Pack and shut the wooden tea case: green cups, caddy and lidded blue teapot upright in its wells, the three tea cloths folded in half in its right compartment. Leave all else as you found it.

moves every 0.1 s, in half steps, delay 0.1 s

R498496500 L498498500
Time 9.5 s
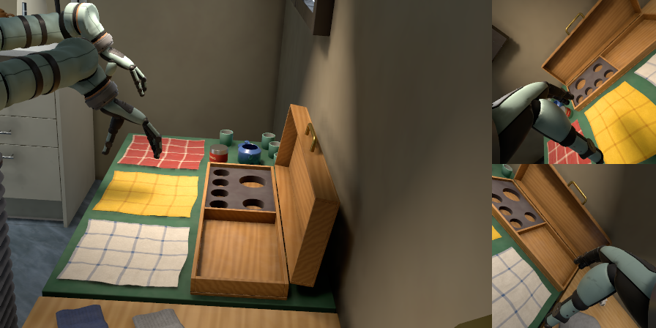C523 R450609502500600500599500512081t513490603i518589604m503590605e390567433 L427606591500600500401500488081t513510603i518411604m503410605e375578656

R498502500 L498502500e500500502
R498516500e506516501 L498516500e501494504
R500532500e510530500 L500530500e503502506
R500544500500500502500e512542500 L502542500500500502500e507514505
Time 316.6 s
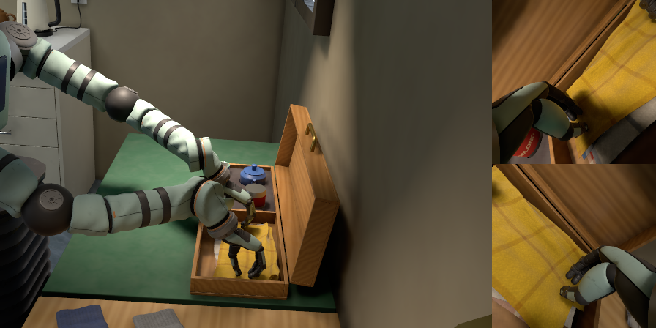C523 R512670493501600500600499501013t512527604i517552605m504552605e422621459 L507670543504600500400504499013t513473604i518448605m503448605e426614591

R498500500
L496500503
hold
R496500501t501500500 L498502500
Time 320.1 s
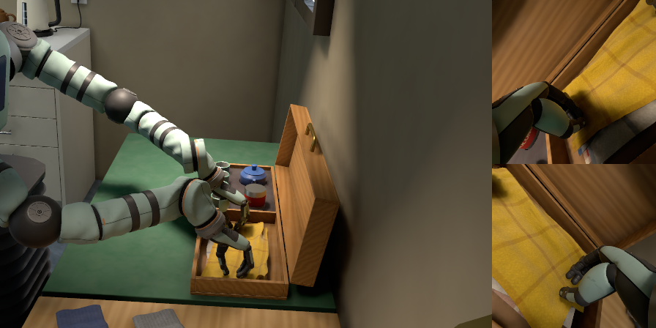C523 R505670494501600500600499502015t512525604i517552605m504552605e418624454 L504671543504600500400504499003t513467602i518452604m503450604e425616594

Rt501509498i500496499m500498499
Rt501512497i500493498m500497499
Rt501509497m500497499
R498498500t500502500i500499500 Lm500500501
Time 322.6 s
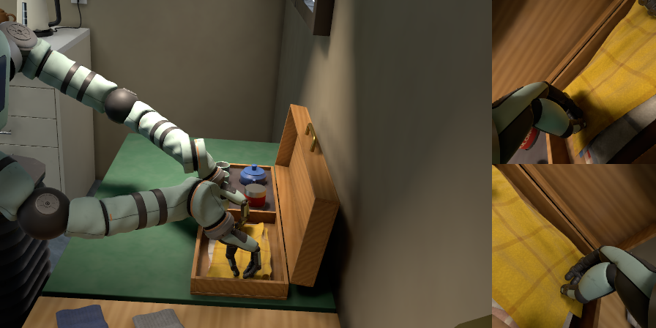C523 R510670493501600500600499502007t513529604i517549605m504548605e420622457 L504671543504600500400504499005t513468604i518451605m503451605e425616594

Rt500487500i500514500m500515500 Lt499516501i500487501m500486501
Rt500487500 Lt500516501i500487500m500487500
Rt500489499m500510500 Lt500516501i500489500m500489500
Rt500492500 Lt500514500i500492499m500492499
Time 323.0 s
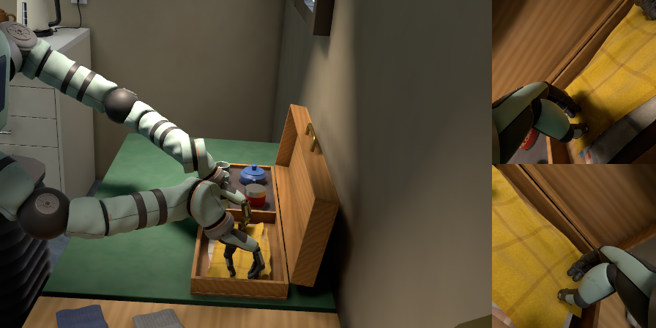C523 R510670493501600500600499501031t513518605i518562605m504561605e420622457 L504671543504600500400504499027t513478604i518439605m503439605e425616594

Rt500494499m500502500 Lt500512500m500494500
Rt500499500 Lt500510500i500501500
R498494500t500502500m500499500 L496496501t500504500i500500501
R498490500t500502501m500501501 L496492501t500492500i500504500m500502500
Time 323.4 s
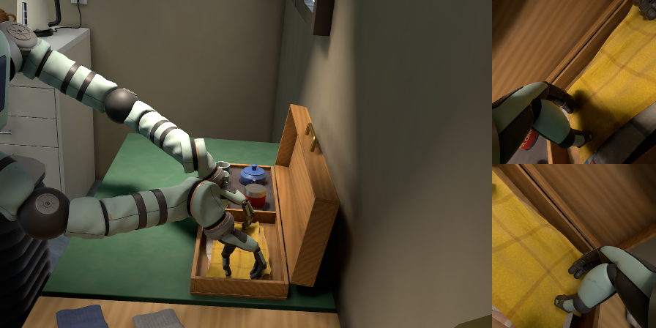C523 R510670493501600500600499502039t513512604i518563605m504564605e420622457 L504671543504600500400504499042t513488604i518434605m503432605e425616594

R498484500t500506500i500496500m500499500 L496486501t501481498i500509499m500506500
R496478501t500510499i500493499m500497500 L498478502500500498500t502472494i500515497m500509499
R496474501500502498500t500501500i500501500m500499500 L502472502t500503500i500499500m500502500
R498474502 L506468499501502496500t499512502
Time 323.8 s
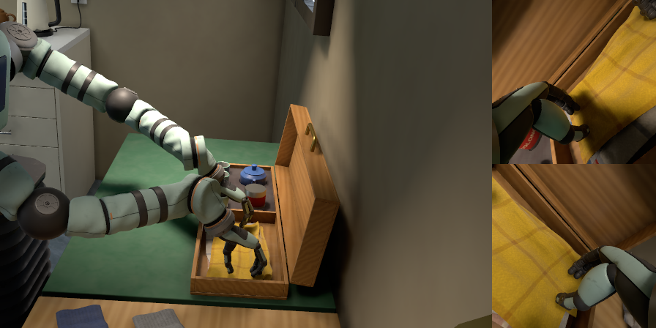C523 R510667493501600500600499501029t513519604i518559605m504563605e421621456 L504668543504600500400504499015t514469602i518445604m503439605e425615595

R502472502501500494500 L512472500501502492500
R506472499500500490500 L518478501500500490500
R508476499500500488500 L522482500500500490500
R510476500500500486500t500499500 L522484498498500490500
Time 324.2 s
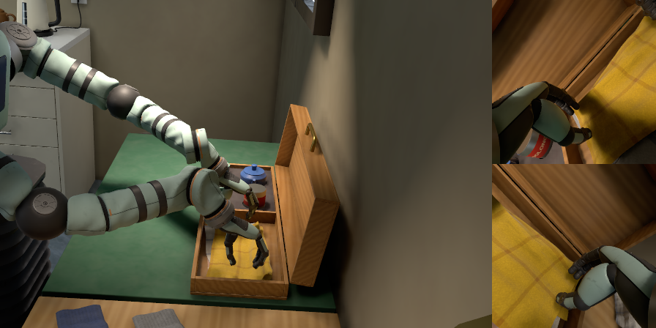C523 R512662493506600500600494501035t513516604i518563605m504563605e420621455 L508662543510599501401510499035t513484605i518437605m503436605e426612594

R510478500500500486500 L520486499499500492500
R508482499500500488500 L518486501501500492500
R504486499501500492500 L512488500501500494500
R500490502 L506492501499500496500
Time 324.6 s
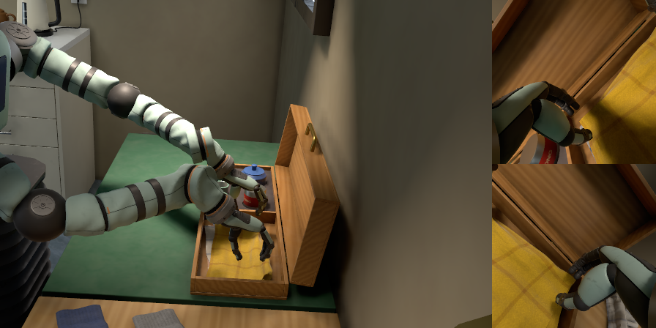C523 R514658492516599500599484501036t513515604i518563605m504563605e420621454 L513660543516599500401516499036t513485605i518436605m503436605e427611591

R498494502500500498500
hold
R498496500
hold
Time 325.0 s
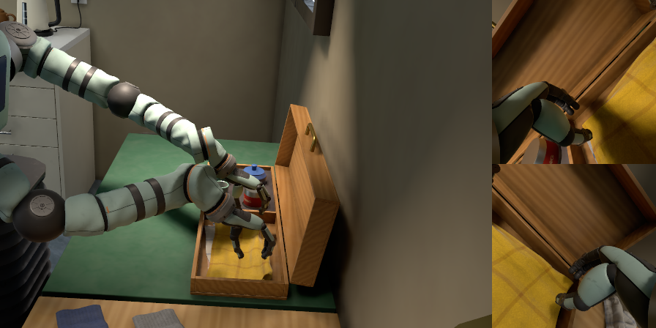C523 R515657492517599500599483501036t513515604i518563605m504563605e420621454 L514660543517599500401517499036t513485605i518436605m503436605e427611591

hold
R498498500 L498498500
R502498500 L500498500
R508498501 L504502501
R512500500 L506504501
